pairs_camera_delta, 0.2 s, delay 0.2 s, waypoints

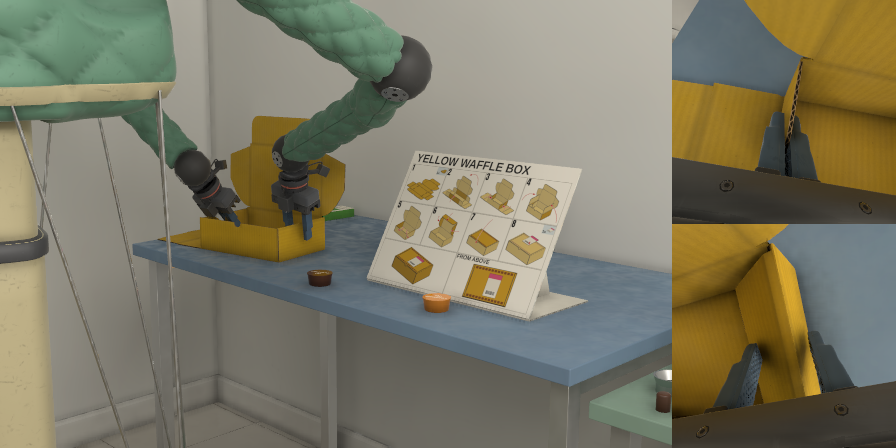R -89 16 2282, 6 85 52, 78 29 -56, 46. L -258 0 2454, 42 65 63, 77 11 -63, 2. Base. Camera 509, -1 -98 -19

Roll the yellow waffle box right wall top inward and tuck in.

R: position x=+4 y=+21 z=+1 rotation rx=-4.1 ry=+1.6 rz=-5.3 grip=-1 | L: position x=+0 y=+5 z=+3 rotation rx=+2.4 ry=+0.4 rz=-2.0 grip=-2 | base forward=+0 left=+0 turn_left=+0.0
